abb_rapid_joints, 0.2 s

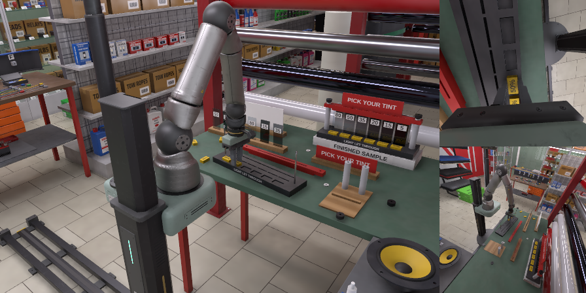R joints 15 25 18 140 -25 18 123, 365 7 37, 0 0 -100, -99 13 0, 21. Torso joints 565. Base. Camera -654 -767 715, 69 58 -43, 63 -78 -4
MoveAbsJ [15.4,25.2,18.0,140.0,-25.2,17.5,122.5], vmax, fine, tool0;
g_MoveTo 20.7;
Set_torso [564.6];
Set_base [0.0,0.0,0.0];

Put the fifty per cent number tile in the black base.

MoveAbsJ [15.2,25.3,18.0,139.9,-25.2,17.6,122.7], vmax, fine, tool0;
g_MoveTo 33.7;
